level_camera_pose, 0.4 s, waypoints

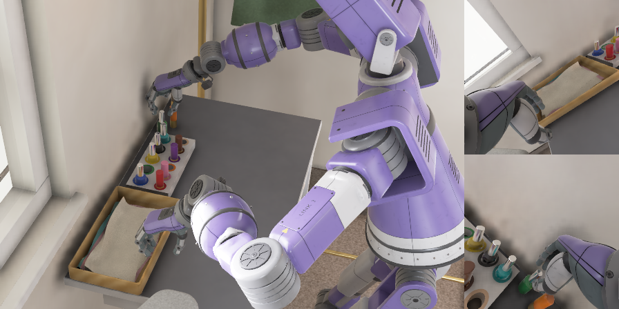R -146 1198 1664, -17 99 1, -98 -17 4, 27, tips 15 26 125, 24 68 126, 6 68 126, -10 40 66. L -100 1162 1100, 0 100 1, 97 1 -25, 42, tips 15 -18 124, 21 -75 125, 4 -75 125, -12 -76 122. Base. Camera 1281, 3 63 78, 100 -4 0
R463799666483599501402483504027t500500500i500500500m500500500r500500500 L475791525500600501597501475042t500500500i500500500m500500500r500500500 B500500500

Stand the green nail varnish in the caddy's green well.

R463803666483599501402483504028m500501500 Lt500500501i500500501
